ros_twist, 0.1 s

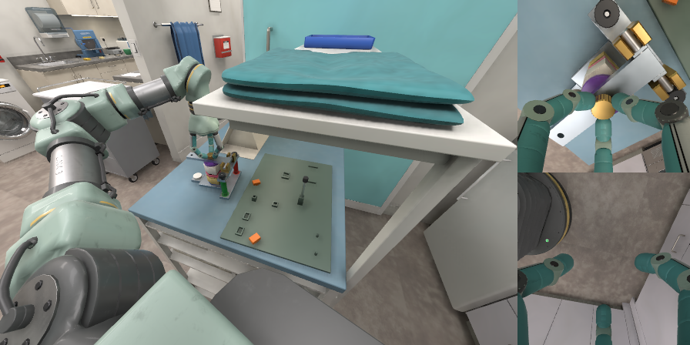R 233 -441 56, 0 0 -100, -3 -100 0, 70, tips 0 -43 147, 38 22 147, -37 21 147. L 417 472 140, 1 0 -100, 14 -99 0, 20, tips 0 18 146, 16 -9 145, -15 -9 145. Base. Head 34 40. Camera 93 47 482, 63 43 -64, 56 -83 0

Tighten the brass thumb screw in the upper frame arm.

right_twist: {linear: {x: 0.000, y: 0.000, z: 0.000}, angular: {x: 0.00, y: 0.00, z: 0.00}}
right_gripper: {position: 0.070}
right_thumb: {thumb_x: 0.000, thumb_y: 0.000, thumb_z: 0.000}
right_index: {index_x: 0.000, index_y: 0.000, index_z: 0.000}
right_middle: {middle_x: 0.000, middle_y: 0.000, middle_z: 0.000}
left_twist: {linear: {x: 0.000, y: 0.000, z: 0.000}, angular: {x: -0.06, y: 0.07, z: -1.61}}
left_gripper: {position: 0.006}
left_thumb: {thumb_x: 0.000, thumb_y: 0.000, thumb_z: 0.000}
left_index: {index_x: 0.000, index_y: 0.000, index_z: 0.000}
left_middle: {middle_x: 0.000, middle_y: 0.000, middle_z: 0.000}
cmd_vel: {linear: {x: 0.000, y: 0.000}, angular: {z: 0.00}}
head: {pan: 0.00, tilt: 0.00}
